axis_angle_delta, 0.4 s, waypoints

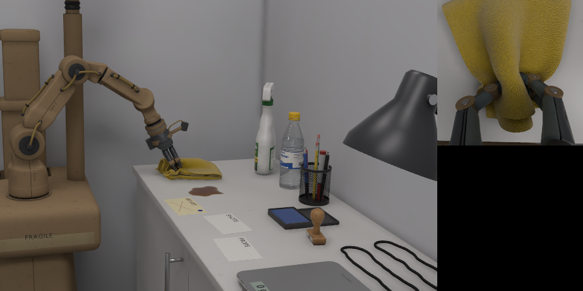R 29 421 874, -2 42 -91, 100 5 0, 14, tips 0 -12 119, 10 13 121, -10 18 121. Camera 1856 -67 1414, -92 31 -24, 32 95 3

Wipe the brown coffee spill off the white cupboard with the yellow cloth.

position: 0.3 0.1 1.2; rotation: -0.50 0.83 0.26 0.3; gripper: 0.0; thumb: 0.0 2.5 -1.5; index: 0.0 -2.5 -1.1; middle: 0.0 -2.0 -0.7
